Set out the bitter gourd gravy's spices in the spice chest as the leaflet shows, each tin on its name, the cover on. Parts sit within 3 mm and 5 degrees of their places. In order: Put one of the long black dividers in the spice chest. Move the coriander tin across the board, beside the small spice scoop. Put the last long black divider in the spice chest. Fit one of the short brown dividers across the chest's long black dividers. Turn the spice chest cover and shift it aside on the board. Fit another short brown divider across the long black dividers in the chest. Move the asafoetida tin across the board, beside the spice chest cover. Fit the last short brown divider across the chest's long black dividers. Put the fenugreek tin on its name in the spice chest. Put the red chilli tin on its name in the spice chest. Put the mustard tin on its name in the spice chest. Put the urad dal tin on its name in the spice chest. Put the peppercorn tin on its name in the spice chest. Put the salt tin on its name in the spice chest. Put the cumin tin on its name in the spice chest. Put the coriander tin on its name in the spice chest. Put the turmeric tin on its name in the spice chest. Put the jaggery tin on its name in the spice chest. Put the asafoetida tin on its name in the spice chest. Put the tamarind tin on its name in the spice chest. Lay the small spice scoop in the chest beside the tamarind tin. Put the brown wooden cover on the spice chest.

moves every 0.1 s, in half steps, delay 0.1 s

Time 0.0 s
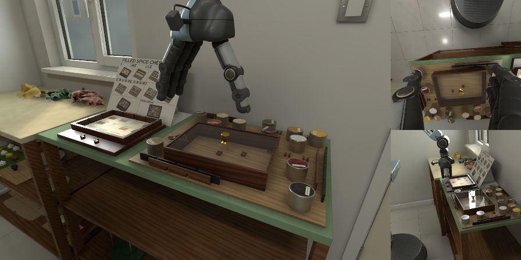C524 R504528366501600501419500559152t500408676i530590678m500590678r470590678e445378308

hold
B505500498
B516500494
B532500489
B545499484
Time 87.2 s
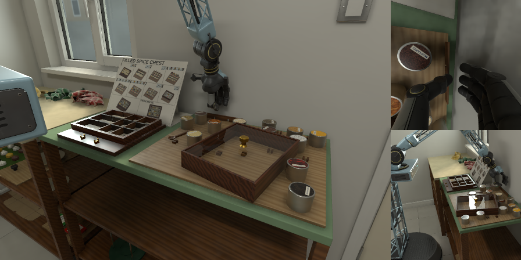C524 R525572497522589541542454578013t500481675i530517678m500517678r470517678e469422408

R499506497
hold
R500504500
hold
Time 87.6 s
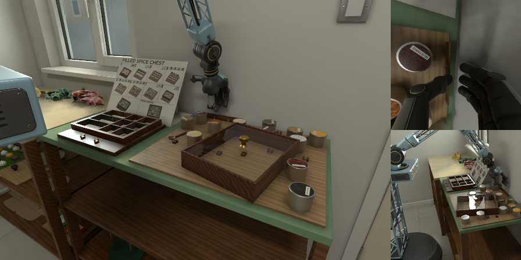C524 R525573496522588541541453578013t500481675i530517678m500517678r470517678e470423408

hold
hold
R501504498
R501512498
R501524498
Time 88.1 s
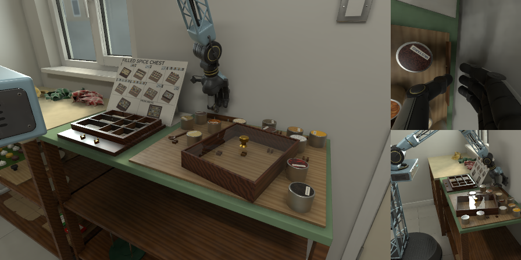C524 R526574496522588541541453578013t500481675i530517678m500517678r470517678e470423408

R501534498
R500538500
R500536500
R500526500
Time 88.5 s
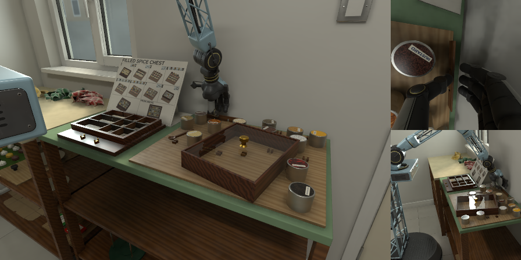C524 R526581496522589541541454578013t500481675i530517678m500517678r470517678e473429409

R501516498t500501500i500499500m500499500r500499500
R500508500t500504500i500496500m500496500r500495500
R500506500t500503501
R500506500t500503501i500496500m500496500r500495500
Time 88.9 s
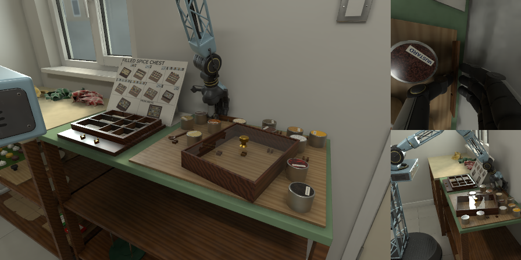C524 R526584496522589541541453578007t500484675i530515678m500515678r470515678e474430410

Rt500502501i500495500m500495500r500495500
Rt500497501i500495500r500495500
Rt500499501i500499500m500500499r500499500
R500502500t500510495i500495497m500495497r500495497
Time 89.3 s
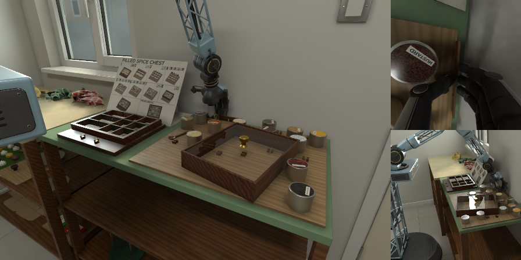C524 R526584496522588541541453578002t500486675i530512679m500511678r470511679e474430409

R500492500t500522489i500490494m500490495r500489494
R500476500t500529484i500485493m500485494r500484493
R498446496500502500500r500485493
R489428485500506500500
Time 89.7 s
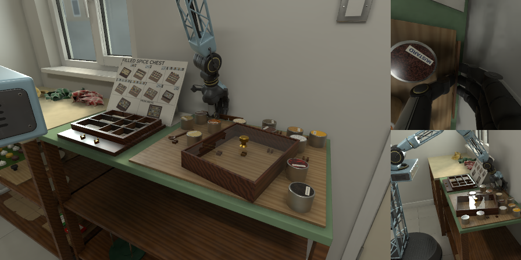C524 R526582496522588541541453578000t500488674i530511677m500511677r470510678e473429409

R465432459499516502500t500526485
R439452429495528504500
R425476412492534504500
R419490406491538506500
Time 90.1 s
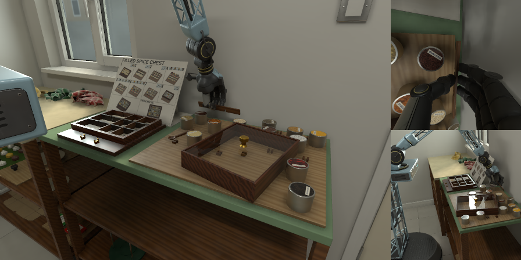C524 R517568485526589537553455572000t500489674i530511677m500511677r470510678e457411407

R419500403491540506500
R417500406493540507500
R411500417493540507500
R411500429492540509500e378484523
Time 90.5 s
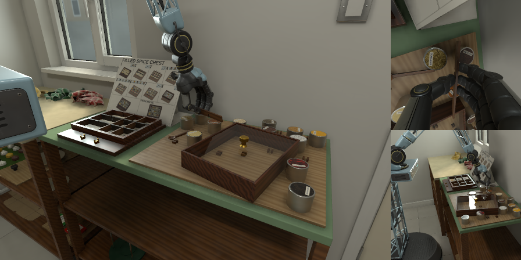C524 R502568468529592527571460558000t500489674i530511677m500511677r470510678e442405408

R409500449493538507500e378494523
R412500466494536505500e380500522
R411500478495536507500e384506517
R405498493495536507500e387508512
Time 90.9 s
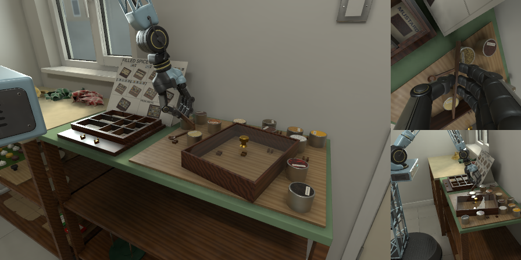C524 R481568455529594515588467535000t500489674i530511677m500511677r470510678e414402412

R400498504494538508500e392510508
R396498521497538508500e399512506
R391500534497538508500e397520505
R387498544499538509500e393526504
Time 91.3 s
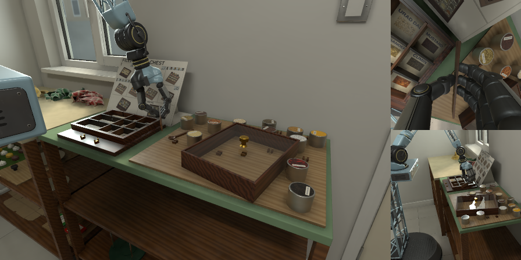C524 R459568457526596506596473510000t500489674i530511677m500511677r470510678e393404413

R386496550500538507500e397528502
R386496553502538508500e403530499
R386498553502538508500e413532496
R386498553503538507500
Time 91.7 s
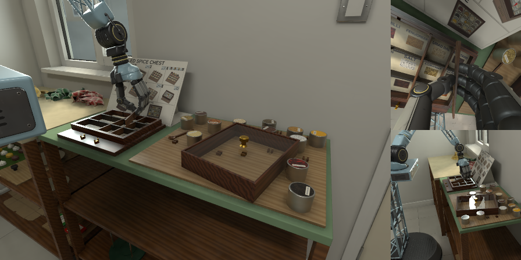C524 R435567468520598500596480482000t500489674i530511677m500511677r470510678e372410412

R386498553504538508500
R395504547504534508500
R415516539503528507500
R443524526502518504500
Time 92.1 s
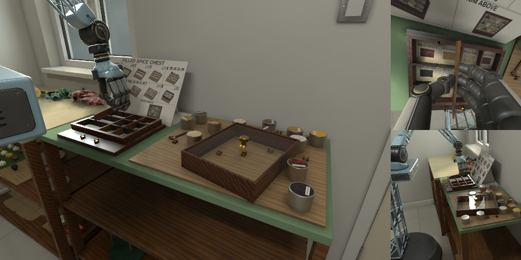C524 R411567478515599497589485457000t500489674i530511677m500511677r470510678e359417411

R472526512503508502500
R493522503502502501500
R502512501
hold
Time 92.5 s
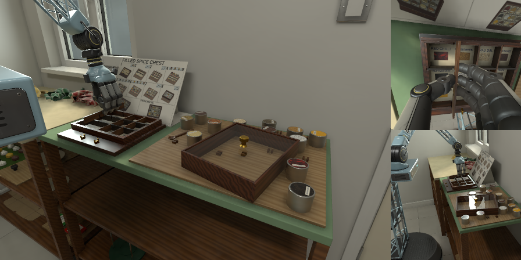C524 R405572480514599497587487452000t500489674i530511677m500511677r470510678e357421413

R501500498502500501500
hold
hold
hold
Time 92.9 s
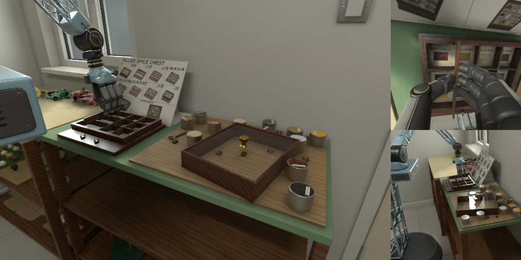C524 R405573481513599498587487452000t500489674i530511677m500511677r470510678e357420413

R500500500
hold
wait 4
R498500499498500499500
R496502499499498497500
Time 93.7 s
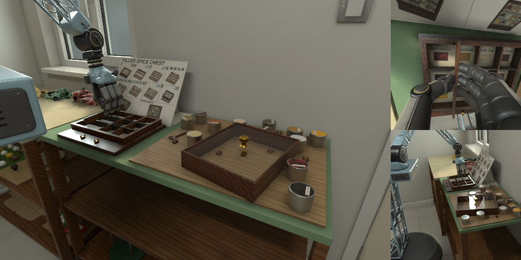C524 R405573481513599498587487452000t500489674i530511677m500511677r470510678e357420413

R493504500499496497500
R496504499499498497500
R498502499
R498504499
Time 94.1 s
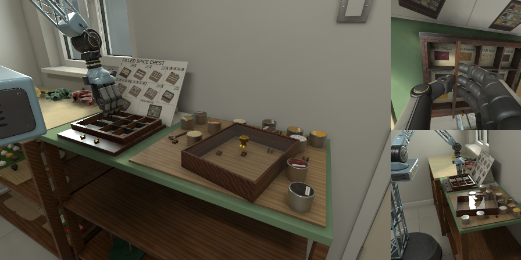C524 R404574480516599497587485453000t500489674i530511677m500511677r470510678e355422413

R500506500
R500506500
R500504500
R500504500
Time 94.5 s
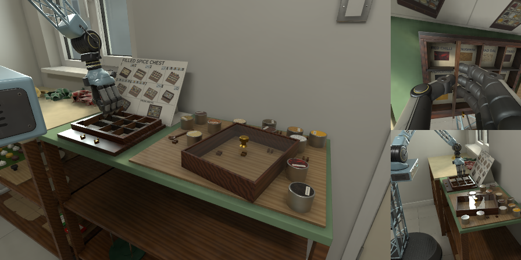C524 R404575480516599497587485453000t500489674i530511677m500511677r470510678e355423413

R500504500
hold
R499502497500498500500
R499504497
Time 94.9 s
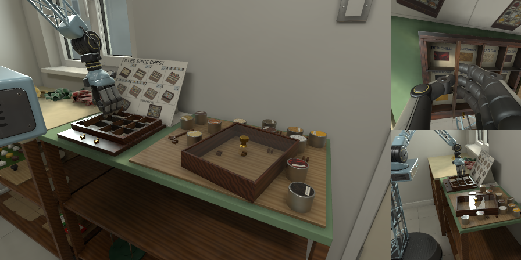C524 R404575480516599498587485453000t500489674i530511677m500511677r470510678e355423414

R499504497
R499504497497502501500
R501504498
R500506500
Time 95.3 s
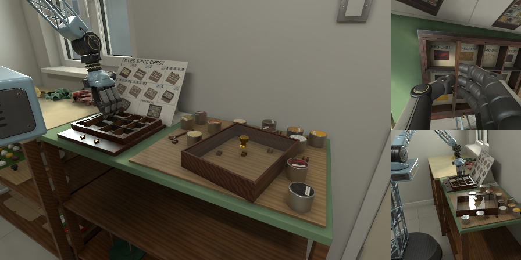C524 R404577480515599496587485453000t500489674i530511677m500511677r470510678e355424414

R500506500499500502500
R502510501498500503500
R502514501
R502516501497500501500
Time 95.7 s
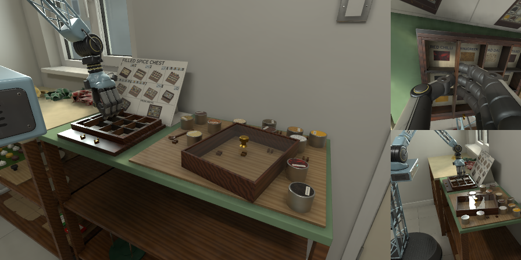C524 R404578480514599495587485454000t500489674i530511677m500511677r470510678e356425415

R499512502
R502510501
R502506501
hold
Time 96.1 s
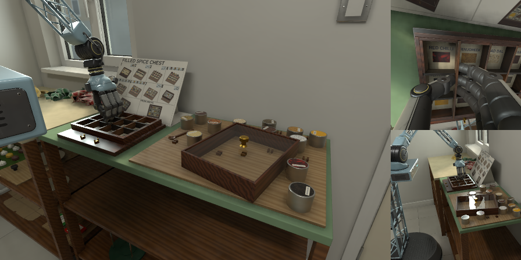C524 R404581481514599494587485454000t500489674i530511677m500511677r470510678e356427417

R498500499
hold
hold
R500502500
R500506500t500520490i500488496m500489496r500488495
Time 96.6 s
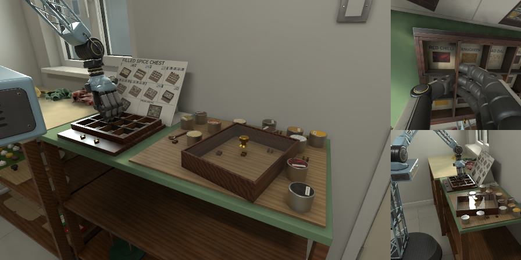C524 R404581481514599494587485454000t500489674i530511677m500511677r470510678e356428417

Rt500507497i500496499m500496499r500496499
R501504498t500499500i500501500m500501500r500501500
hold
Ri500501499
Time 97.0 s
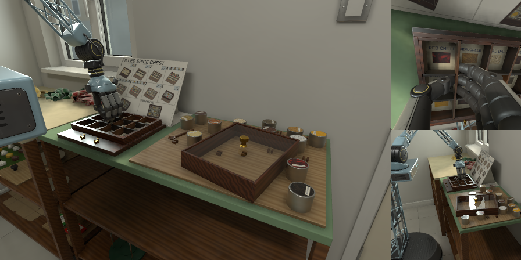C524 R404582481514599494587485454002t500487675i530513678m500512678r470512678e356428418

Rt500500499m500501500r500501500
Rt500497500i500503500m500503500r500503500
R500500500i500503500
Rt500497500
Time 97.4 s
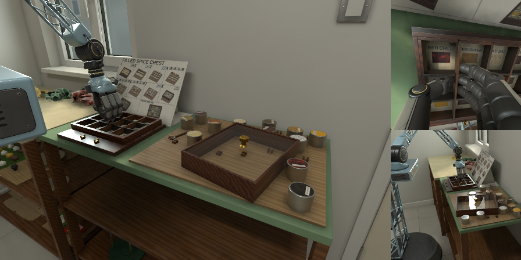C524 R404582480514599494587485454006t500485675i530515678m500515678r470514678e357428418

R500494500t500498500r500502500
R500484500t500498501m500501500r500502500
R500466500t500498501m500501500
R500448500t500498501
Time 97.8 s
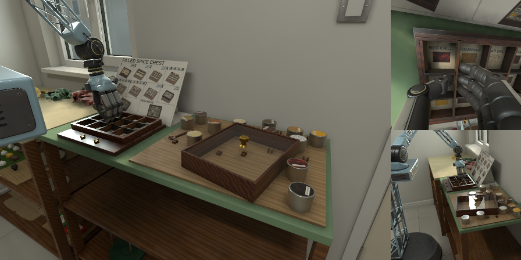C524 R404579480514599494587485454010t500483675i530516677m500516678r470516678e356426416

R502444501m500501500r500501500
R502458501
R501478498
R501490498
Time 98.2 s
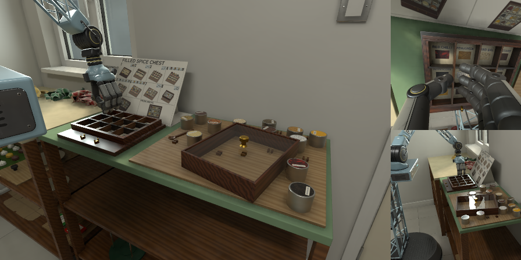C524 R404570481514599495587485454011t500482675i530516677m500517678r470517678e356421413

hold
R500500500
hold
hold
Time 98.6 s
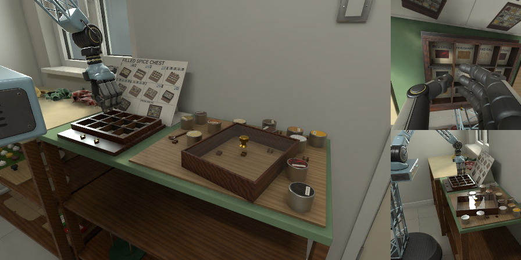C524 R404570480514599494587485454012t500482675i530516677m500517678r470517678e356420412

Rt500499501i500502501m500501501r500501500
Rt500489505i500517505m500511504r500515504
Rt500465508i500553506m500534507r500548506
Rt500446505i500583492m500557503r500581494
Rt500439497i500585477m500560496r500579483
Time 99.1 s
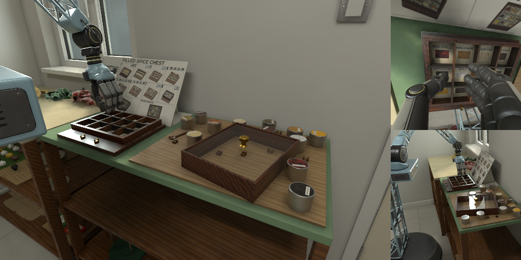C524 R404570480514599494587485454071t500454684i530565684m500549685r470562685e356420412

Rt500457494i500556476m500542493r500552480
Rt500474493i500519489r500524487
Rt500486495i500510492r500516489
Rt500492497i500507494r500512490
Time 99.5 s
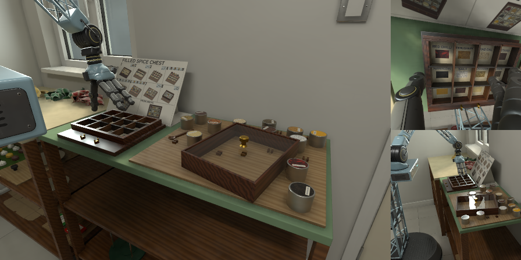C524 R404570480514599494587485454152t500411678i530618663m500590678r470617664e356420412

R502498501t500497498r500508493
R503486499
R511474498t500502500m500499500
R538470490499504502500t500504500m500495500
